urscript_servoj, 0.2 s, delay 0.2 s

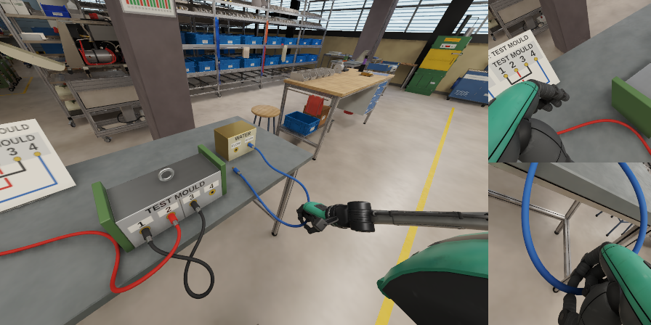R joints 48 100 -85 126 23 -23 75, 355 -363 776, -1 11 -99, 100 -3 -1, 0, tips 17 36 105, 19 54 106, 6 44 66, -10 41 58, -22 41 52. L joints 99 110 -68 125 107 -67 30, 386 362 1116, 4 -38 -92, -100 -9 0, 96, tips 15 12 123, 21 -106 124, 4 -106 126, -13 -106 122, -28 -105 102. Torso joints 248. Base. Camera 137 -31 1313, 73 -29 -62, -34 -94 4
servoj([0.8357, 1.7467, -1.4850, 2.1988, 0.4038, -0.4079, 1.3134]) # right
rq_move(255) # right
set_thumb([0.017, 0.036, 0.105]) # right
set_index([0.019, 0.054, 0.106]) # right
set_middle([0.006, 0.044, 0.066]) # right
set_ring([-0.010, 0.041, 0.058]) # right
set_little([-0.022, 0.041, 0.052]) # right
servoj([1.7216, 1.9164, -1.1913, 2.1812, 1.8636, -1.1651, 0.5240]) # left
rq_move(0) # left
set_thumb([0.015, 0.012, 0.123]) # left
set_index([0.021, -0.106, 0.124]) # left
set_middle([0.004, -0.106, 0.126]) # left
set_ring([-0.013, -0.106, 0.122]) # left
set_little([-0.028, -0.105, 0.102]) # left
set_torso([0.248])
set_base([0.000, 0.000, 0.0000])

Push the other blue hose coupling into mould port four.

servoj([0.8354, 1.7468, -1.4844, 2.1989, 0.4051, -0.4077, 1.3115]) # right
rq_move(196) # right
set_thumb([0.017, 0.021, 0.107]) # right
set_index([0.017, 0.073, 0.108]) # right
set_middle([0.006, 0.043, 0.074]) # right
set_ring([-0.010, 0.041, 0.065]) # right
set_little([-0.021, 0.039, 0.057]) # right
set_index([0.021, -0.106, 0.125]) # left
set_middle([0.004, -0.106, 0.125]) # left
set_ring([-0.013, -0.106, 0.121]) # left
set_base([0.000, 0.000, -0.0003])
